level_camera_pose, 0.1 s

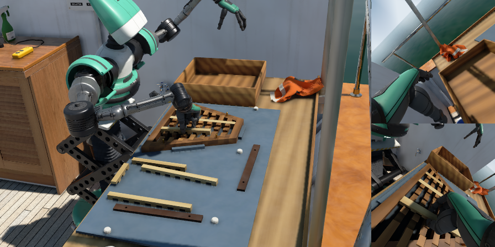R -48 775 1384, -6 100 3, 28 -2 96, 1, tips 15 32 124, 21 61 126, 6 34 76, -13 62 122, -19 33 63. L 187 576 2001, 0 100 0, -95 0 32, 96, tips 15 12 123, 21 -106 124, 4 -106 125, -12 -107 122, -28 -104 102. Base. Camera 1677, -3 48 88, 100 6 0
R488694596494600503528498596001t500500500i500500500m500500500r500500500l500500500 L547644750500600500405500532096t500500500i500500500m500500500r500500500l500500500 B500500500

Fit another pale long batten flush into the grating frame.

R488694596494600503528498596004t500495500i500510500m500500501r500510500
